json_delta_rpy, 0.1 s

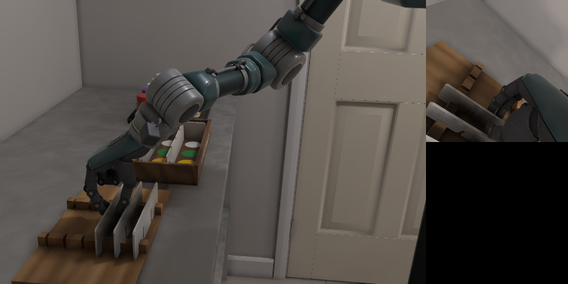R 517 81 56, 1 0 -100, 100 3 1, 12, tips 15 34 124, 23 60 125, 6 60 125, -10 40 66, -22 39 60. Base. Camera 283 761 446, 9 -93 -36, -99 -10 3

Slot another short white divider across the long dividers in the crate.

{"arm": {"grip": 0.05, "thumb": {"thumb_x": 0.1, "thumb_y": 5.6, "thumb_z": -0.1}, "index": {"index_x": 0.0, "index_y": -3.9, "index_z": 0.0}, "middle": {"middle_x": 0.0, "middle_y": -5.1, "middle_z": 0.0}}}
